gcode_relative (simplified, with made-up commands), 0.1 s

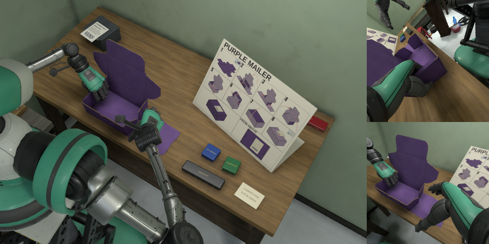R 363 -162 954, 7 50 -87, 100 -1 7, 96, tips 15 -12 123, 21 106 124, 4 107 126, -12 107 121, -28 105 102. L 475 107 825, 1 0 -100, 30 95 0, 3, tips 17 -41 122, 21 -60 125, 4 -58 124, -12 -57 120, -27 -57 109. Base. Camera -241 -602 2103, 50 22 -84, 41 -91 0

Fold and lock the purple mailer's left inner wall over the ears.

T2 G91 G1 X-0.2 Y-0.4 Z0.7 A0.0 B0.0 C0.0 S0.0
